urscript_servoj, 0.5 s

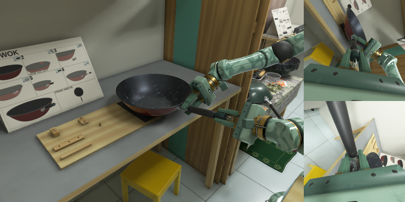R joints 59 3 -57 51 74 -35 82, 665 66 90, 53 66 -53, 46 29 84, 23. L joints 17 35 -30 106 47 -23 48, 550 143 128, 79 -57 -23, -25 -64 73, 22. Torso joints 345. Base. Camera 624 791 537, 20 -84 -50, -97 -24 1
servoj([1.0214, 0.0482, -0.9932, 0.8820, 1.2977, -0.6030, 1.4319]) # right
rq_move(202) # right
servoj([0.3007, 0.6033, -0.5219, 1.8492, 0.8149, -0.3954, 0.8433]) # left
rq_move(203) # left
set_torso([0.345])
set_base([0.000, 0.000, 0.0000])

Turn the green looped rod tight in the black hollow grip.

servoj([1.0219, 0.0481, -0.9919, 0.8793, 1.3054, -0.6050, 1.4267]) # right
rq_move(233) # right
servoj([0.3882, 0.6999, -0.6714, 1.8503, 0.5507, -0.3263, 0.4896]) # left
rq_move(217) # left
set_base([0.000, 0.000, 0.0002])
